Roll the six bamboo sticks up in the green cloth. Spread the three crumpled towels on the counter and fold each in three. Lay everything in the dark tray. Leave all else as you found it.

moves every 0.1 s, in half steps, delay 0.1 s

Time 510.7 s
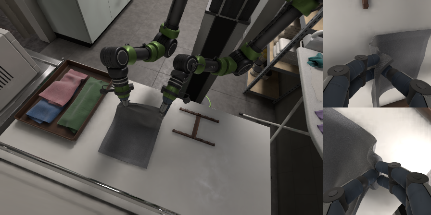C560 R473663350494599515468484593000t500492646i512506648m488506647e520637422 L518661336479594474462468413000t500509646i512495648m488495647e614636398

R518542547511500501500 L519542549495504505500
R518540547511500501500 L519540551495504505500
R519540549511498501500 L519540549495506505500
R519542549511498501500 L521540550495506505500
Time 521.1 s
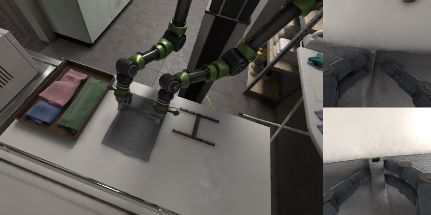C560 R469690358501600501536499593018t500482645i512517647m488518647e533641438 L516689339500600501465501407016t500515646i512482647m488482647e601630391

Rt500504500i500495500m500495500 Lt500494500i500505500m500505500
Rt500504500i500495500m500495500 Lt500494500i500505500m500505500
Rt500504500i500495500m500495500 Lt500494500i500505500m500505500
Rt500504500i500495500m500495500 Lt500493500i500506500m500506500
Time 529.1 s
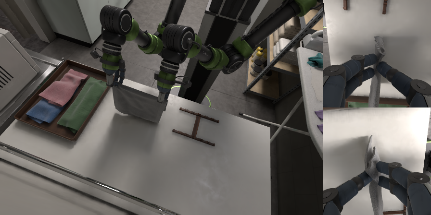C560 R468633353500600500533500594002t500487644i512506647m488506645e515635418 L515632336500600500468500405000t500508645i512492647m488490647e589620384

hold
hold
hold
hold
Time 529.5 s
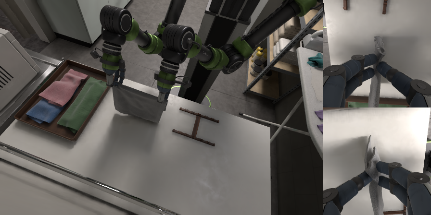C560 R468633353500600500533500594002t500487644i512506647m488506645e515635418 L515632336500600500468500405000t500508645i512492647m488490647e589620384

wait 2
R501498498 L501496498
R500498492 L498492492
R495500481 L494490479
R492504471 L492490469
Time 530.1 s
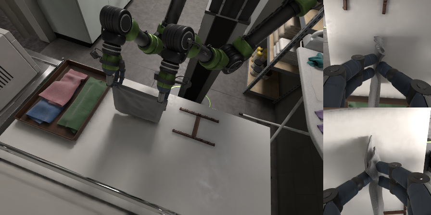C560 R467633352500600500533500594002t500487644i512506647m488506645e515634417 L514631335500600500468500405000t500508645i512492647m488490647e588619383

R490510461 L489494459
R489514457 L486498454
R487524460 L486510456
R490530461 L489520459
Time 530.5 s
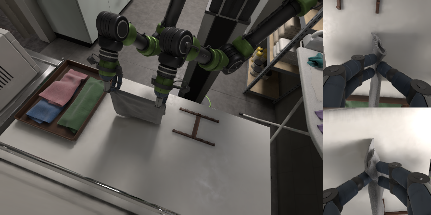C560 R465635345500600500533500594002t500487644i512506647m488506645e513633414 L512631328500600500468500405000t500508645i512492647m488490647e585616379

R491536465 L490528463
R491538467 L490532463
R490540468 L491534465
R490540468 L491536465
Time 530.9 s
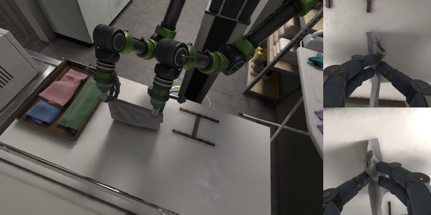C560 R463642339500600500533500594002t500487644i512506647m488506645e513632413 L510636321500600500468500405000t500508645i512492647m488490647e585614376

R491540467 L491538467
R492540469 L491540467
R492540469 L491542467
R492540469 L491540467
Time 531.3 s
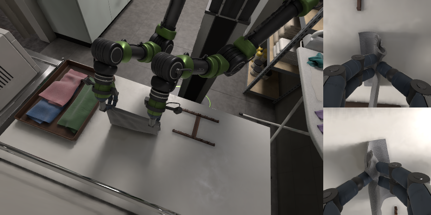C560 R461649333500600500533500594002t500487644i512506647m488506645e513632411 L508643315500600500468500405000t500508645i512492647m488490647e584612374

R491540467 L491540467
R491540467 L491540467
R491540467 L491540467
R492540469 L491538467
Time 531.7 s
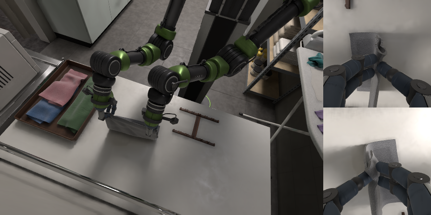C560 R459658326500600500533500594002t500487644i512506647m488506645e512630409 L505652308500600500468500405000t500508645i512492647m488490647e583609371

R490538470 L491538467
R492538469 L492540469
R492536469 L492536471
R493532473 L493532475
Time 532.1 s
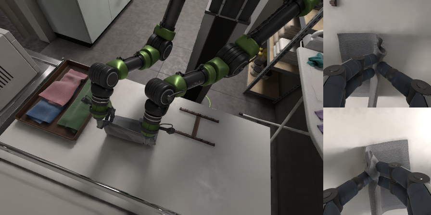C560 R457665320500600500533500594002t500487644i512506647m488506645e511629406 L503659302500600500468500405000t500508645i512492647m488490647e581605367

R495524481 L494524479
R497516488 L498516486
R500506494
hold
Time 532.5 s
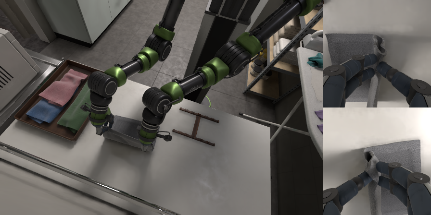C560 R455669317500600500533500594002t500487644i512506647m488506645e510628404 L502663299500600500468500405000t500508645i512492647m488490647e579601365

hold
hold
L502498501
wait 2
R503498503498500501500 L505500503498500501500
R503498505496500501500 L505504505496500501500
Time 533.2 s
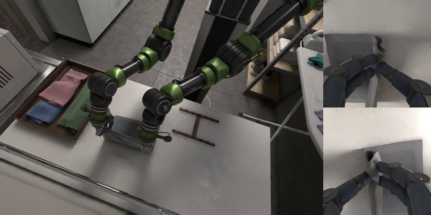C560 R455669317500600500533500594002t500487644i512506647m488506645e510628404 L502663299500600500468500405000t500508645i512492647m488490647e579601365

R505496511494500502500 L507512513494500502500
R506496517491500504500 L509518518491500504500
R508498523487500505500 L512522530487500505500
R509500527483498506500 L514518538483500506500
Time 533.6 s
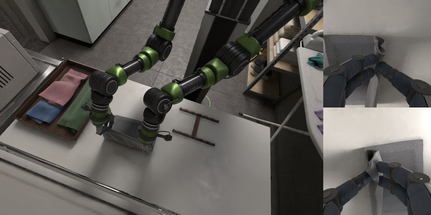C560 R456669319499600496533504594002t500486644i512506647m488506645e512630408 L503665300498600496468496405000t500508645i512492647m488490647e582607369

R512502530481498507500 L515514544481498507500
R512502530479498507500 L516510545479498507500
R510504530479498507500 L516510545479496507500
R510506530477498508500 L516512545477496506500
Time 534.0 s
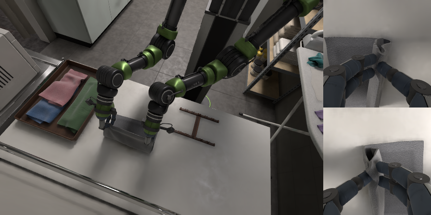C560 R457669323495599484531517593002t500486644i512506646m488506645e518635418 L505668307494599484469483406000t500508645i512492647m488490647e589618378

R512512532475496507500 L515516544475496507500
R513518534473496507500 L515520542473498507500
R513522534473496509500 L513524540473498509500
R512524532471498509500 L513526540473498509500
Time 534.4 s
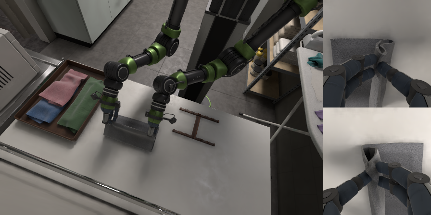C560 R459672329490594467528534590002t500486644i512506646m488505645e525639429 L507672315490594467472466410000t500508645i512492647m488490647e596626387

R512526532471498509500 L514528538471496509500
R510528530471496508500 L514530538471496509500
R510528530470496510500 L511530536469496508500
R509530529468496510500 L511532536469496508500
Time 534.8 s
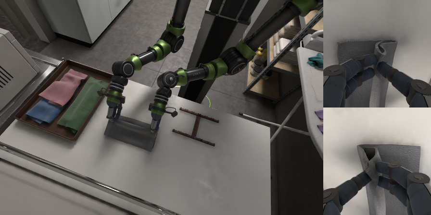C560 R460676333487587453525549584002t500486645i512506646m488505645e532641438 L509676321486587453476451416000t500508645i512492647m488490647e602631394

R511532528467498509500t500514494 L511532536469498508500
R511532528469498508500 L513534536469498508500
R509528527471498508500 L512530532471498508500
R508524523475498508500 L510526530475498507500
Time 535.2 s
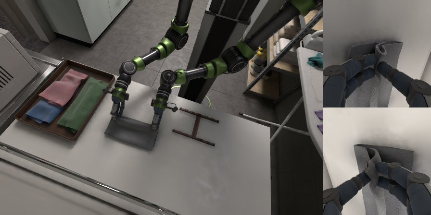C560 R462683338483575436520566572002t500485645i512505646m488504645e538642445 L510682327483575436481433428000t500508645i512492647m488490647e605633398

R506516517481500507500 L508516525483500506500
R505508511486500504500 L507510519489500505500
R504502507492500502500 L505504513
hold
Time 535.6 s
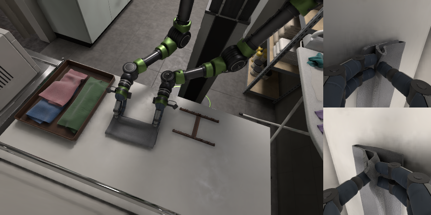C560 R462685341481568429518573566002t500485645i512505646m488504644e540642447 L511685330481568430483427434000t500508645i512492647m488490647e605633400

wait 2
Rt500513494i500491496m500493497 Lt500485493i500512495m500511495
Rt500506497i500500499m500502500 Lt500495496i500503497m500503497
Rt500494500i500513501m500514502 Lt500510500i500490500m500491500
Rt500488500i500520501m500521502 Lt500518500i500482500m500484500
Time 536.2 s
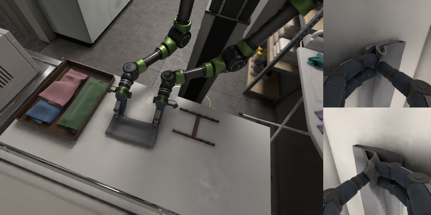C560 R462685341481568429518573565010t500484644i512511646m488511645e541642447 L511685331481568429483427434006t500512645i512489646m488487646e605633400

Rt500486501i500520501m500521502 Lt500520501i500481501m500483501
Rt500491501i500513500m500513501 Lt500513500i500488500m500489500
Ri500505500m500505500 Lt500505500i500495500
Lm500499500
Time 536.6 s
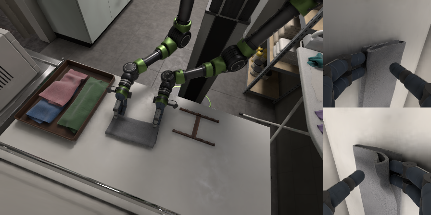C560 R462685341481568429518573565037t500472646i512526647m488526647e541642447 L511685331481568429483427434037t500528645i512474647m488474646e605633400

hold
R502496501t500501500 L502496501
hold
R503494503 L502496501
L504496501
R503494503
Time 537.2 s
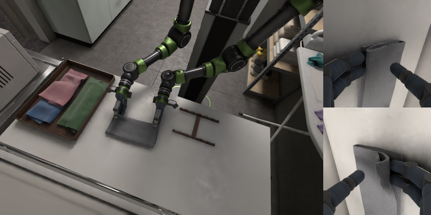C560 R463685341481568429518573565036t500473646i512526647m488526647e541642447 L511685331481568429483427434037t500528645i512474647m488474647e606634401

L502496501
R502494501 L502496501
L502494501
R502494501
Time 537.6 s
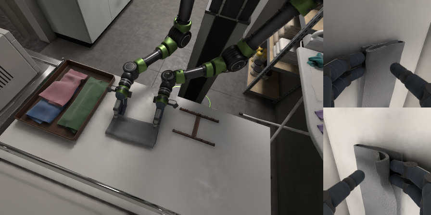C560 R463684341481568429518574565036t500473646i512526647m488526647e541642447 L511684331481568429483427434037t500528645i512474647m488474647e606634401

R503496503 L503496503
R503496505 L503496505
R504496509 L505496511
R506494515502500499500 L506494517502500499500
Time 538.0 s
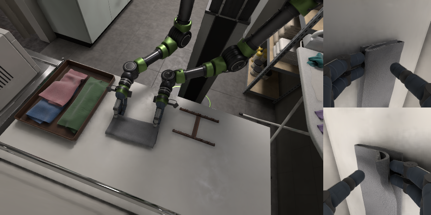C560 R463684342481568429518573565036t500473646i512526647m488526647e541642448 L512684331481568429483427434037t500528645i512474647m488474647e606634401

R510492522504500499500 L510490522504500499500
R511486528508500498500 L511486526506500498500
R512484532510500497500 L512482530508500498500
R512480530512500497500 L512480530512500497500
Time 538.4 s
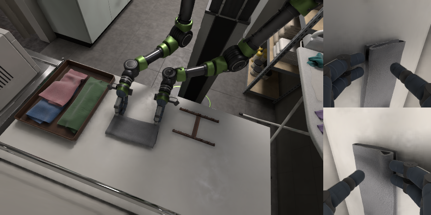C560 R464682346482571432519571568036t500473646i512526647m488526647e544641450 L513682336482571432482429432037t500528645i512474647m488474647e609635402

R511476528514500496500 L511476528514500496500
R510474524517500495500 L510472524517500495500
R509470520517500495500 L510472522517500495500
R508472516517500495500 L506470517517500495500
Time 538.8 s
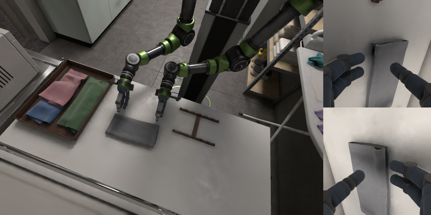C560 R466679350484576437520565574036t500473646i512526647m488526647e546641451 L515678340483576438481436426037t500528645i512474647m488474647e612636403

R508474514515500496500 L506474515515500496500
R505480511514500496500 L504480509512500497500
R502486508 L504486507508500498500
R503492503504500499500
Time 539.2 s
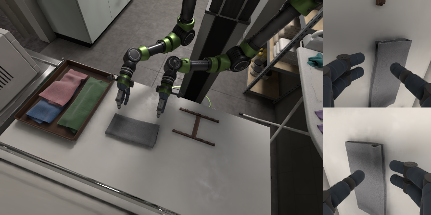C560 R467675352486582445521557579036t500473646i512526647m488526647e546641451 L515675342485582445479443421037t500528645i512474647m488474647e612636403

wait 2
R502498501
hold
Rt500494500i500506500m500506500 L504498501
R502496499504496499500t500486500i500513500m500513500 L507494502
